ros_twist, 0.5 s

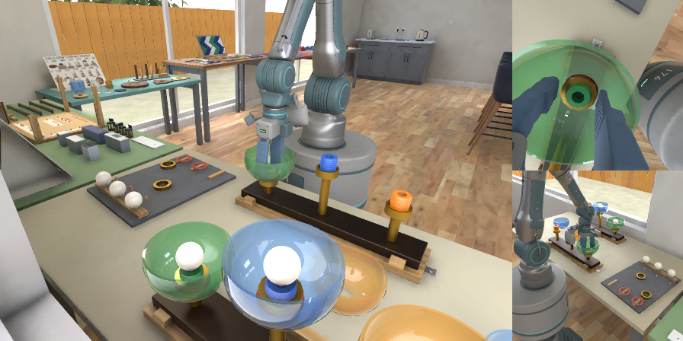R 320 143 117, -5 -3 -100, -88 -47 5, 61. Base. Camera 737 805 484, -43 -79 -44, -88 47 1

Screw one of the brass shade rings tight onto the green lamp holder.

twist: {linear: {x: 0.012, y: -0.010, z: -0.004}, angular: {x: 0.00, y: 0.01, z: 0.54}}
gripper: {position: 0.061}
cmd_vel: {linear: {x: 0.000, y: 0.000}, angular: {z: 0.000}}
